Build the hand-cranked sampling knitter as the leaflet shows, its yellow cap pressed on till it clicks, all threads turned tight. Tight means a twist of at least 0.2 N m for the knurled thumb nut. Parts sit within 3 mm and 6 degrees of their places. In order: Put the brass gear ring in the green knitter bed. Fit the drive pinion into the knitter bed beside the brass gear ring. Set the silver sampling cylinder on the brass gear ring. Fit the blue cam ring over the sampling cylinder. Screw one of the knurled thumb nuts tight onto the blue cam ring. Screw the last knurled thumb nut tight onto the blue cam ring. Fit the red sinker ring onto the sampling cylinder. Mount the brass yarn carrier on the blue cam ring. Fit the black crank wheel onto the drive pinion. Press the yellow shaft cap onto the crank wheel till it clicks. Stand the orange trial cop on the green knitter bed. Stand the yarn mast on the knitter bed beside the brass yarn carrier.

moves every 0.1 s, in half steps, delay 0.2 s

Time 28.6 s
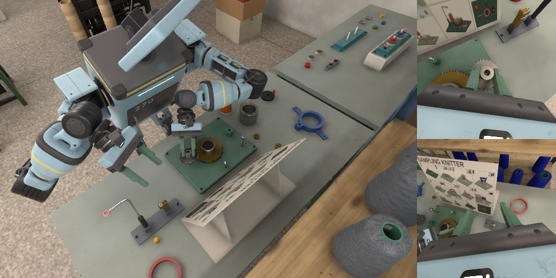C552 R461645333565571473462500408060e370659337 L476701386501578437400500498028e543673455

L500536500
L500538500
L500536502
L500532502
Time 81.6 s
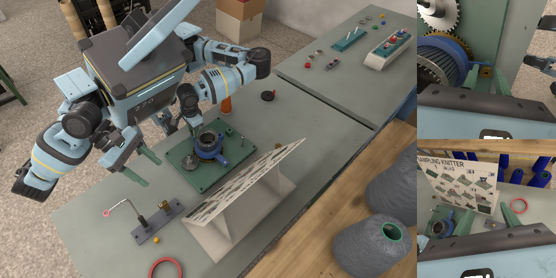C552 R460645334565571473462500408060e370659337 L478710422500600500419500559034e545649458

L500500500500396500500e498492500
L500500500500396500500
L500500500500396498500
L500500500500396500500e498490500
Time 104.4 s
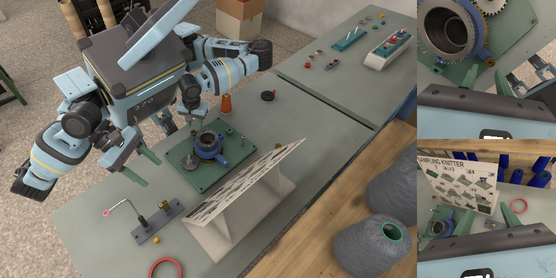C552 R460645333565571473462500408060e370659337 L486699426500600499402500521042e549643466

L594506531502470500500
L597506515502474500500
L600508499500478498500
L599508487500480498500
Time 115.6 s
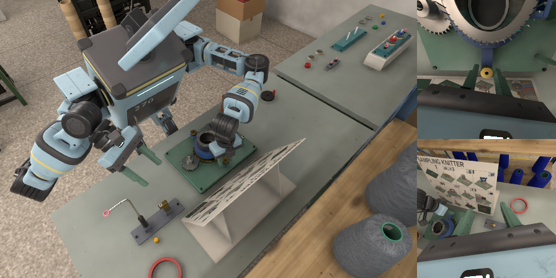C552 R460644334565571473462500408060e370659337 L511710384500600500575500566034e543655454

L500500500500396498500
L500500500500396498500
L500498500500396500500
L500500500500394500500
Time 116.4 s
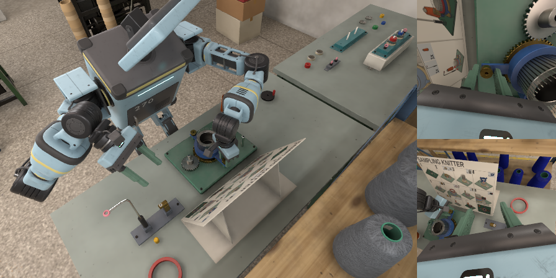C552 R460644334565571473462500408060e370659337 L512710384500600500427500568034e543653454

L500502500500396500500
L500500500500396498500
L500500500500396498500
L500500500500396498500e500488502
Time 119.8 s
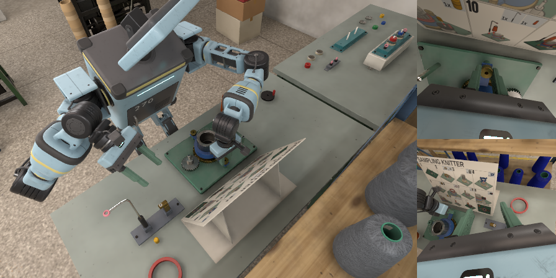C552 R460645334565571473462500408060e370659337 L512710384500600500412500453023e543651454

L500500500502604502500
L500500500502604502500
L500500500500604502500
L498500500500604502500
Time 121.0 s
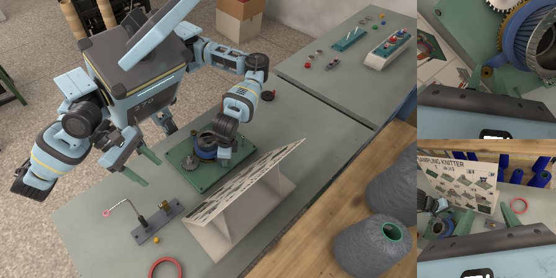C552 R460644334565571473462500408060e370659337 L512710385500600499530500596023e544654454

L498500500502604502500
L498500500500604502500
L498500500500606502500e500496500
L498500500502606500500
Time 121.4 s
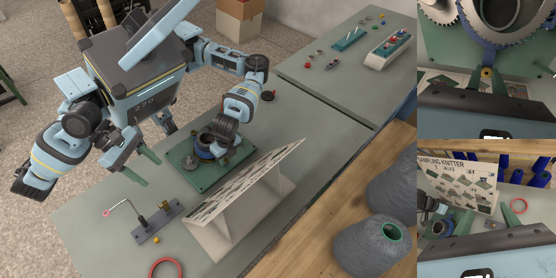C552 R460644334565571473462500408060e370659337 L512710385500600500588500547023e544655454

L498500500500598500500
L498500500500560502500
L498500500502522502500
hold
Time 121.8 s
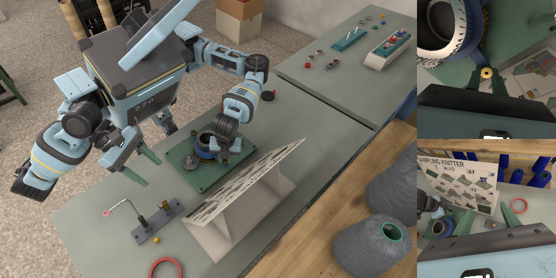C552 R461644334565571473462500408060e370659337 L512710385500600499597499476023e544655454

hold
L498500500500498500511
hold
hold
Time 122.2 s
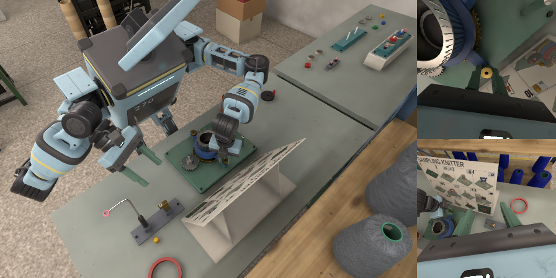C552 R461644334565571473462500408060e370659337 L512710385500600500596500472023e543655454

hold
L502500500500492502500
L502500500500456500500
L500500500500418500500
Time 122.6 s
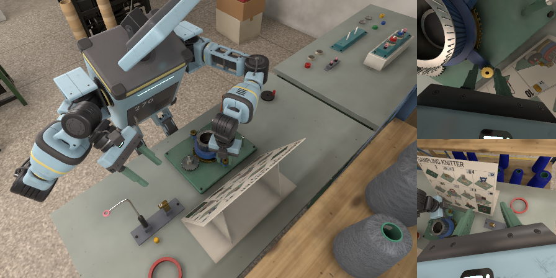C552 R460644334565571473462500408060e370659337 L511710384500600500596500473034e543655454

L500500500500400500500
L500500500500396500500
L500500500500396498500e498492498
L500500500500396498500
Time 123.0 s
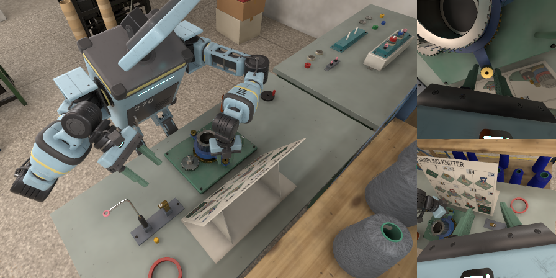C552 R460644334565571473462500408060e370659337 L511710384500600500595500533034e544655454

L500500500500396500500
L500500500500396500500
L500500500500396500500
L500500500500396500500e500494500
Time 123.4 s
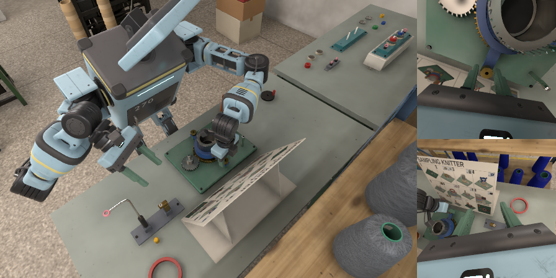C552 R460644334565571473462500408060e370659337 L511710384500600500544500590034e543654454

L500500500500396498500
L500498500500396498500
L500500500500396500500
L500500500500396500500
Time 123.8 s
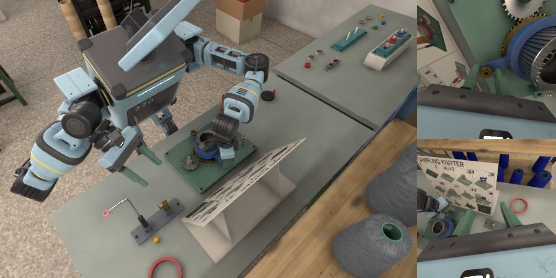C552 R460644334565571473462500408060e370659337 L511710384500600500468500595034e543653454

L500500500500396498500e500490502
L500500500500396498500
L500500500500396498500
L500500500500396500500
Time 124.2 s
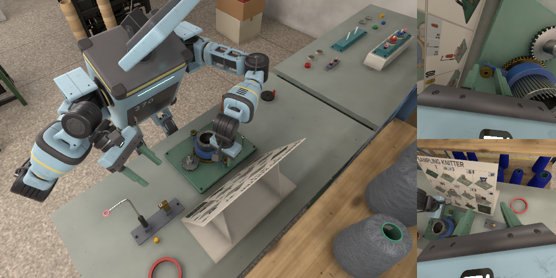C552 R460644334565571473462500408060e370659337 L511710384500600500410500544034e543652454

L500500500500396500500
L500500500500396498500
L500500500500396498500e500488502
L500500500500396498500
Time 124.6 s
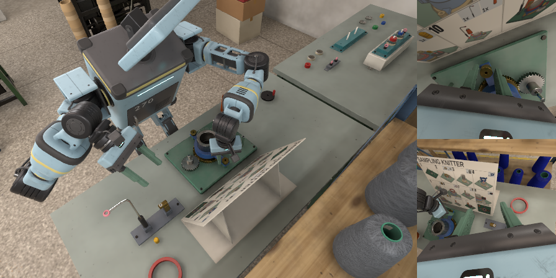C552 R460645334565571473462500408060e370659337 L511710385500600500405500468034e543652454

L500500500500396498500
L500500500500396500500
L500500500500396500500
L502500500500396498500
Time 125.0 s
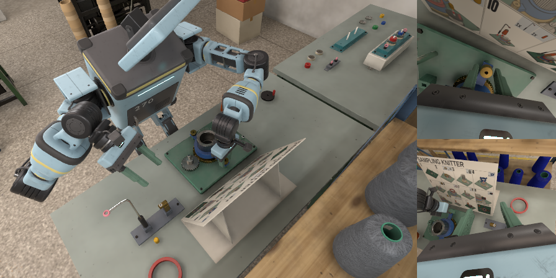C552 R460644334565571473462500408060e370659337 L511710384500600500456500410034e543650454

L500500500500396498500e498488500
L500500500500402500500
L500500500500438500500
hold
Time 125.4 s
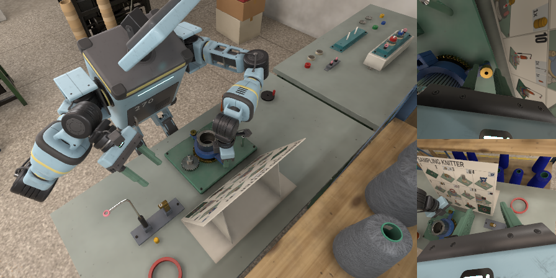C552 R460644334565571473462500408060e370659337 L511710384500600500532500405034e543648454

hold
hold
L500498500500500500466
hold
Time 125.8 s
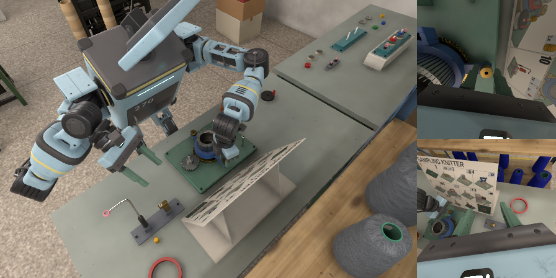C552 R460645334565571473462500408060e370659337 L512710384500600500548500412034e543648454

L500500500
hold
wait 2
L500500500500524500500
L500500500500566500500
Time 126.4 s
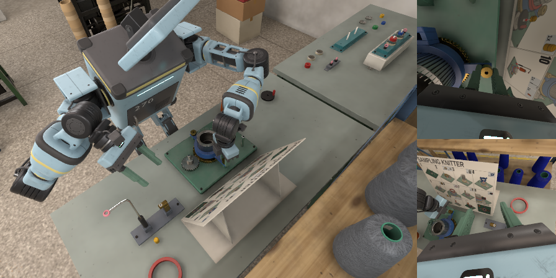C552 R460644334565571473462500408060e370659337 L511710384500600500548500413023e543648454

L500500500500594500500
L500500500500602502500
L500500500500604502500
L500500500500604502500
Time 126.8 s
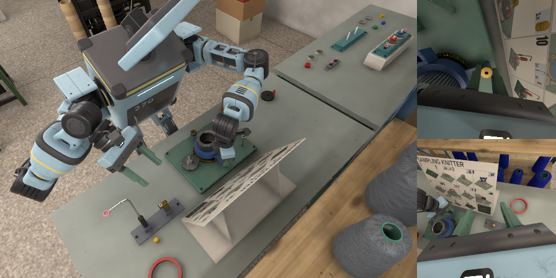C552 R460644333565571473462500408060e370659337 L512710384500600500499500400023e543650454

L500500500500604502500e500498500
L500500500500604502500
L500500500500604502500
L500500500500604502500
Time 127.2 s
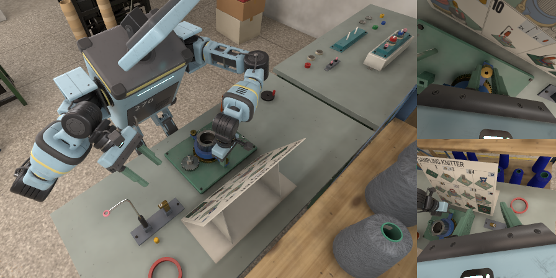C552 R460644334565571473462500408060e370659337 L512710385500600500429500430023e543650454

L500500500500606502500
L500500500500606502500
L500500500500604502500
L498500500502604502500
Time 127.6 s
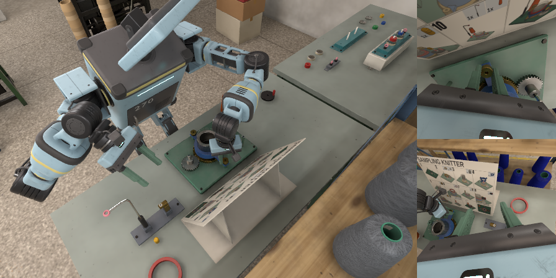C552 R460644334565571473462500408060e370659337 L512710385500600500400500501023e543652454

L498500500502604502500
L498500500502604502500e498498498
L498500500502604502500
L498500500502604502500
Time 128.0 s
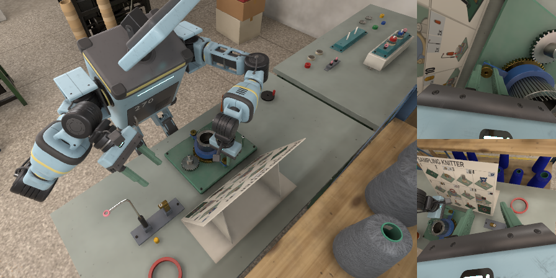C552 R461644334565571473462500408060e370659337 L512710385501600500430501571023e543653454

L498500500502604502500
L498500500502604502500
L498500500502606502500
L498500500502606502500
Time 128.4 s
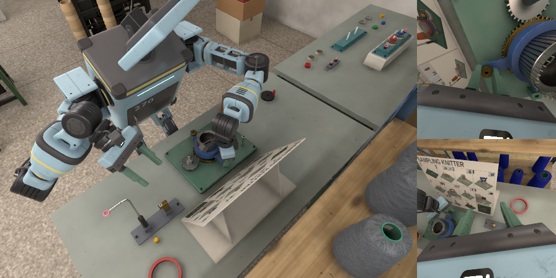C552 R461645334565571473462500408060e370659337 L512710385501600499501501600023e543654454

L498500500502604502500
L498500500502604502500e500500500
L498500500502604502500
L498500500502604502500
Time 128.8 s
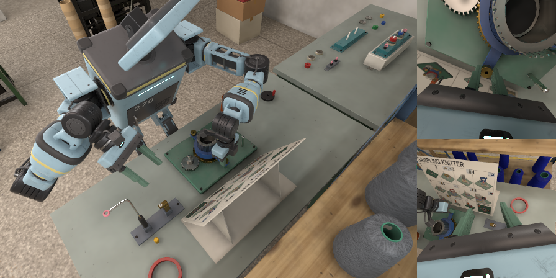C552 R460645334565571473462500408060e370659337 L512710384500600499578500562023e544655454

L498500500502604500500
L498500500500604500500
L498498500500582502500
L498498500502540500500
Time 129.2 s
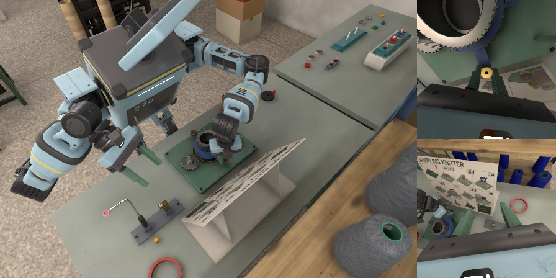C552 R461644334565571473462500408060e370659337 L512710385500600499599500489023e544655454

hold
hold
L498498500500500502511
hold
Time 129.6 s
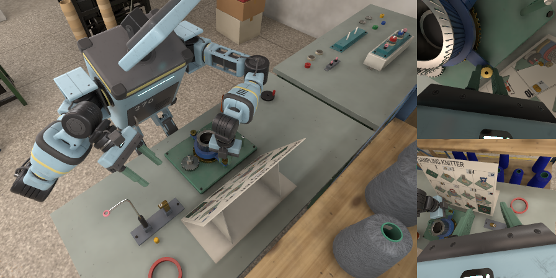C552 R461644334565571473462500408060e370659337 L512710385500600500596500472023e543656454

hold
hold
L502502500500492498500
L502502500500456498500e498492498
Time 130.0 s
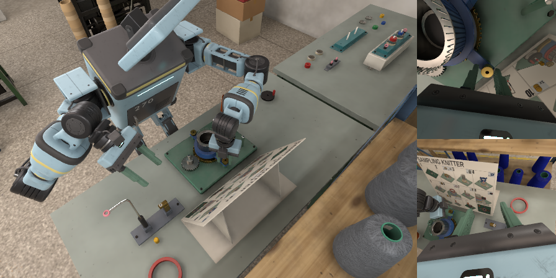C552 R460644334565571473462500408060e370659337 L511710384500600500596500471034e544656454

L500500500500416500500
L500498500500398500500
L500500500500396500500
L500500500500396500500
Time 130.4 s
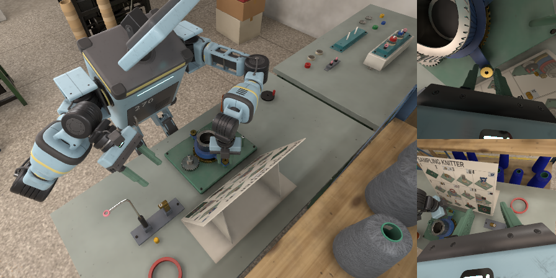C552 R460645334565571473462500408060e370659337 L511710384500600500597500523034e543655454

L500500500500396500500e500494500
L500500500500396498500
L500500500500396498500
L500500500500396500500
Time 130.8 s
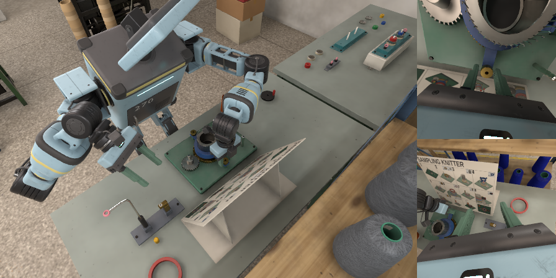C552 R460645333565571473462500408060e370659337 L512710384500600500561500579034e543654454

L500500500500396500500
L500500500500396500500e500494500
L500500500500396498500
L500500500500396498500
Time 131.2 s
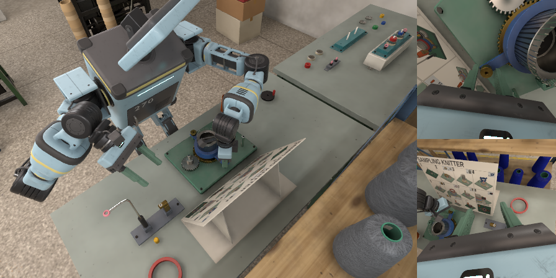C552 R460645334565571473462500408060e370659337 L511710384500600500477500597034e543654454

L500500500500396498500
L500500500500396500500
L500500500500396500500e502492504
L500500502500396498500
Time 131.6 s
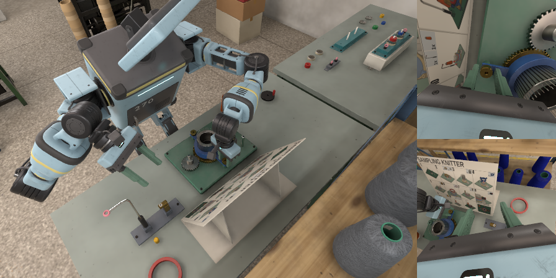C552 R460644334565571473462500408060e370659337 L511710384500600500415500553034e543653454

L500500500500396498500
L500500500498396498500
L500500500498396498500
L500500500500396500500e500490502
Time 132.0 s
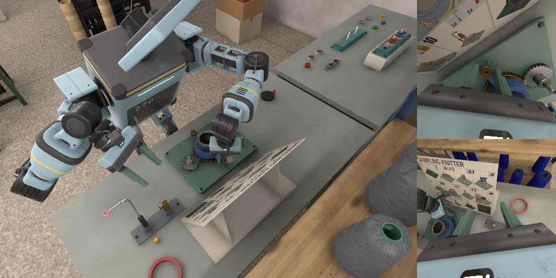C552 R460644334565571473462500408060e370659337 L511710385500600500401500487034e543652454

L500500500500396500500
L500500500500396500500
L500502500500396500500
L500500500500394500500
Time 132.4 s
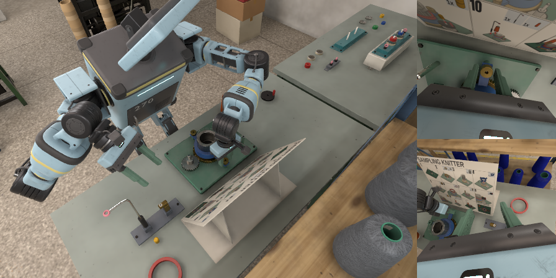C552 R460644334565571473462500408060e370659337 L511710385500600500439500421034e543650454

L500500500500396498500
L500500500500396498500
L500500500500402500500e496488496
L500500500500440500500
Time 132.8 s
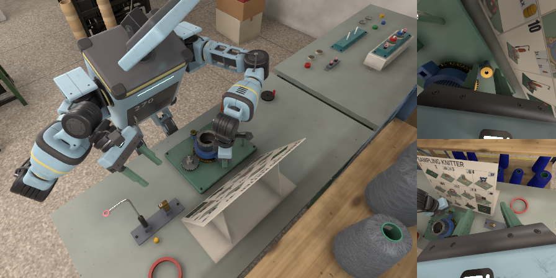C552 R460645334565571473462500408060e370659337 L511710385500600500513500401034e543650454

L500498500500480500500
hold
L500500500500500500500
hold
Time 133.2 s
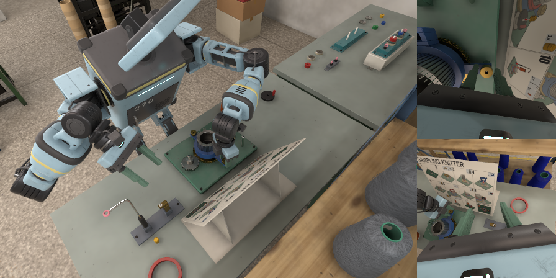C552 R460644334565571473462500408060e370659337 L511710385500600500548500412034e543648454

L500500500500500500466
hold
hold
hold
hold
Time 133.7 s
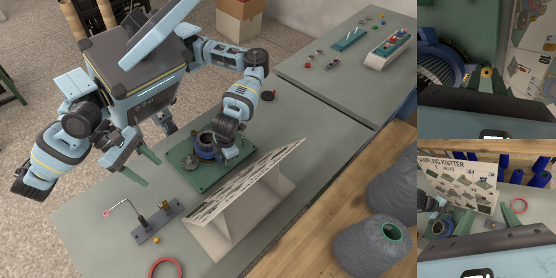C552 R460644333565571473462500408060e370659337 L511710384500600500548500412023e543648454

hold
L500500500500508500500
L500500500500544500500
L500500500500582500500
L500500500502600502500
L500500500502604502500
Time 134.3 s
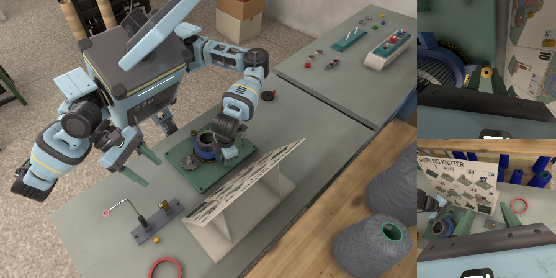C552 R460644334565571473462500408060e370659337 L511710384500600500527499404023e543649454

L500500500500604500500
L500500500500604500500
L500500500500604502500
L500500500500604502500e500500500
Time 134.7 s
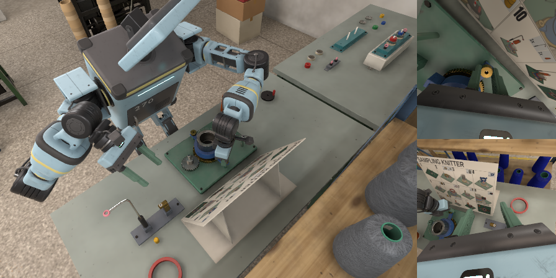C552 R460644334565571473462500408060e370659337 L511710385500600500452500412023e543651454

L500500500500604502500
L500500500500606502500
L500500500500604502500
L500500500500604502500
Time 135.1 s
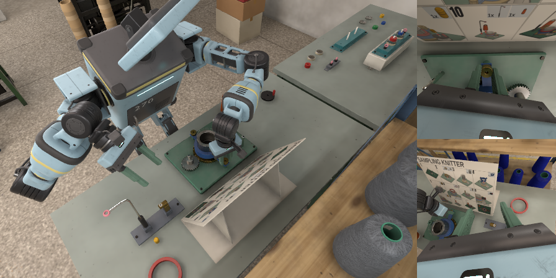C552 R460644334565571473462500408060e370659337 L512710385500600500404500472023e543652454

L498500500500604502500
L498500500502604502500
L498500500502604502500
L498500500502604502500e500500500
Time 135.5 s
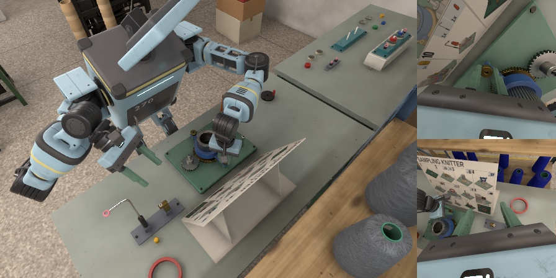C552 R461644334565571473462500408060e370659337 L512710385500600500417501556023e543653454

L498500500502604502500
L498500500502606502500
L498500500502604502500
L498500500502604502500
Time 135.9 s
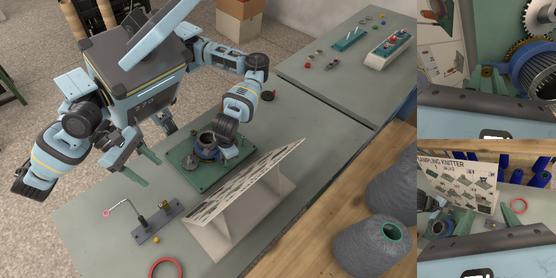C552 R461644334565571473462500408060e370659337 L512710385501600500472501596023e543654454

L498500500502604502500
L498500500502604502500e498498498
L498500500502606502500
L498500500502606502500
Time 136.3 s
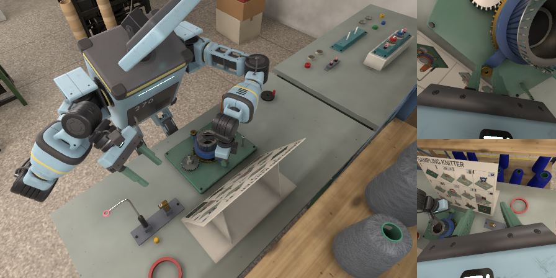C552 R461644334565571473462500408060e370659337 L512710384500600499548500588023e544654454

L498500500502604502500
L498500500500604502500
L498498500500604502500
L498498500500598502500
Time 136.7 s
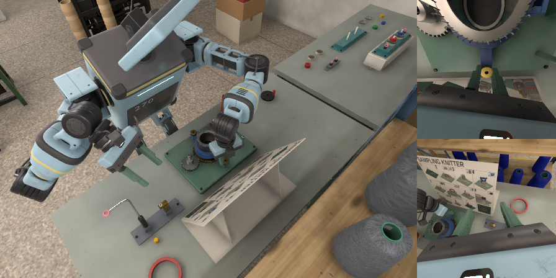C552 R461645334565571473462500408060e370659337 L512710384500600500598500518023e544655454

L498498500500560502500
L498498500500522500500
hold
hold
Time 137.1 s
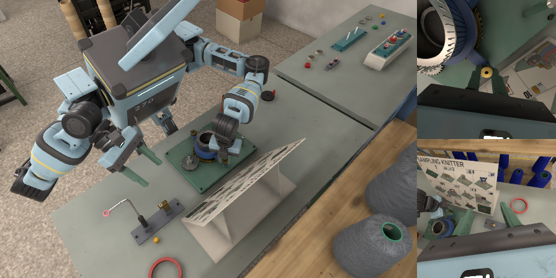C552 R461645333565571473462500408060e370659337 L512710384500600500596500472023e544656454

L500498500500498500511
hold
L500500500
hold
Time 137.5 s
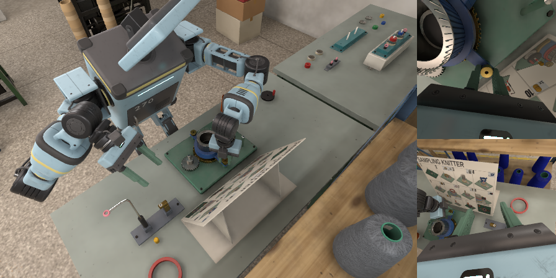C552 R460644334565571473462500408060e370659337 L511710384500600500596500472034e544656454

L500500500500492500500
L500500500500456500500e500492500
L500500500500418500500
L500500500500400500500
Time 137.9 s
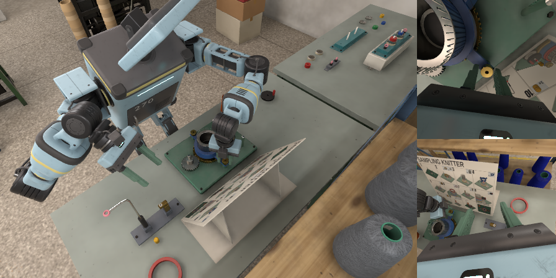C552 R460645333565571473462500408060e370659337 L511710384500600500598500478034e543655454

L500502500500396500500
L500500500500396500500
L500500500500396500500
L500500502500396500500e500492500
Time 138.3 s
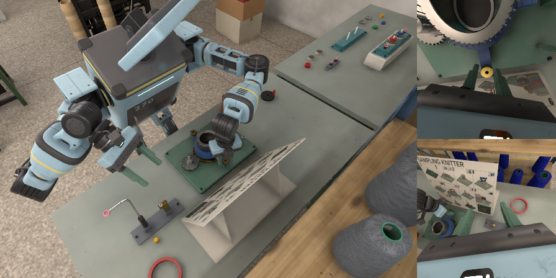C552 R460644333565571473462500408060e370659337 L511710384500600500581500558034e543655454

L500500502500396500500
L500500500500396498500
L500500500500396498500
L500500498500396500500
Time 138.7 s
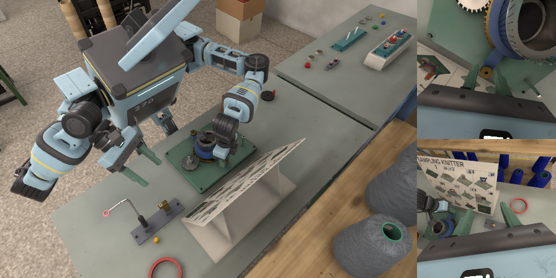C552 R460644334565571473462500408060e370659337 L511710385500600500526500597034e543654454

L500500500500396500500
L500500500500396500500e498490498
L500500500500396498500
L500498500500396498500
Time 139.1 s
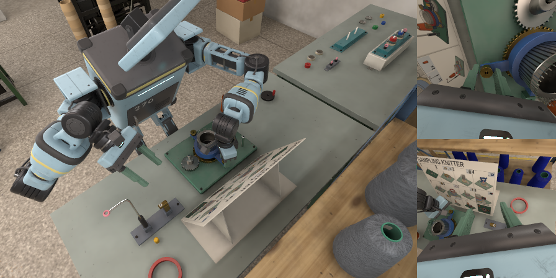C552 R460644334565571473462500408060e370659337 L511710385500600500450500587034e543653454

L500500500500396500500
L500500500500396500500
L500500500500396498500
L500500500500396498500
